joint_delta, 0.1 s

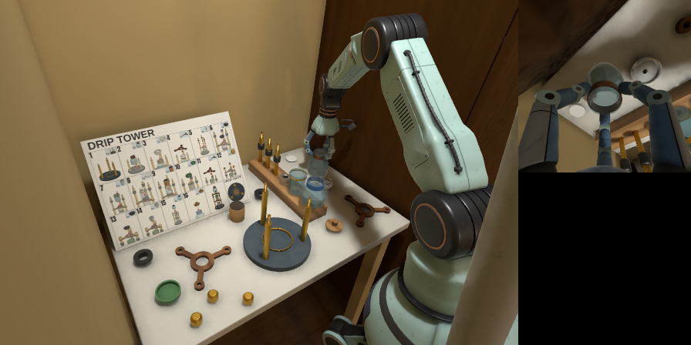R joints 42 39 84 9 50 -138, 403 -388 89, 0 0 -100, -1 100 0, 48, tips 0 -32 147, 28 16 147, -28 17 147. Torso joints 217. Base. Camera 15 539 659, 48 -67 -56, -80 -60 4

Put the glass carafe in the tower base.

R500500500500500500482t500523491i475486488m525485488 B500500500
